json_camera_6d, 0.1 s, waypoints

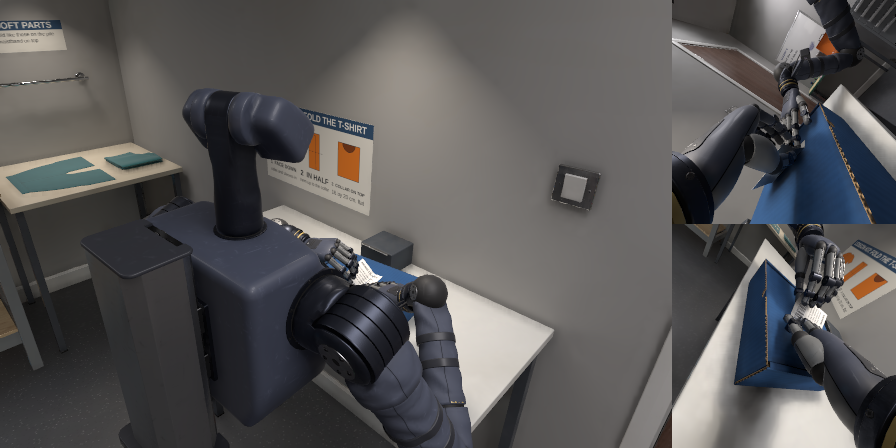R 117 236 1076, 0 78 63, -51 -54 67, 31, tips 55 104 74, 26 145 95, 4 155 100, -18 145 98, -40 122 86. L 24 138 1120, 68 71 17, -52 30 80, 18, tips 16 -30 125, 21 -63 126, 4 -63 125, -12 -64 122, -27 -66 109. Base. Camera 1549, 1 -90 -44
{"right": {"position": [0.117, 0.236, 1.076], "rotation": [-0.858, 0.324, -0.399, -0.514, -0.541, 0.665], "gripper": 0.031, "thumb": [0.055, 0.104, 0.074], "index": [0.026, 0.145, 0.095], "middle": [0.004, 0.155, 0.100], "ring": [-0.018, 0.145, 0.098], "little": [-0.040, 0.122, 0.086]}, "left": {"position": [0.024, 0.138, 1.120], "rotation": [-0.518, 0.637, -0.571, -0.515, 0.301, 0.802], "gripper": 0.018, "thumb": [0.016, -0.030, 0.125], "index": [0.021, -0.063, 0.126], "middle": [0.004, -0.063, 0.125], "ring": [-0.012, -0.064, 0.122], "little": [-0.027, -0.066, 0.109]}, "base": [0.000, 0.000, 0.000]}

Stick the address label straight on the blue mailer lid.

{"right": {"position": [0.118, 0.245, 1.080], "rotation": [-0.862, 0.320, -0.393, -0.506, -0.512, 0.694], "gripper": 0.016, "thumb": [0.056, 0.104, 0.074], "index": [0.027, 0.139, 0.101], "middle": [0.005, 0.147, 0.108], "ring": [-0.017, 0.144, 0.099], "little": [-0.040, 0.123, 0.086]}, "left": {"position": [0.025, 0.138, 1.120], "rotation": [-0.508, 0.640, -0.577, -0.522, 0.304, 0.797], "gripper": 0.018, "thumb": [0.016, -0.031, 0.125], "index": [0.021, -0.064, 0.126], "middle": [0.004, -0.063, 0.126], "ring": [-0.012, -0.064, 0.122], "little": [-0.027, -0.066, 0.109]}, "base": [0.001, 0.000, 0.000]}
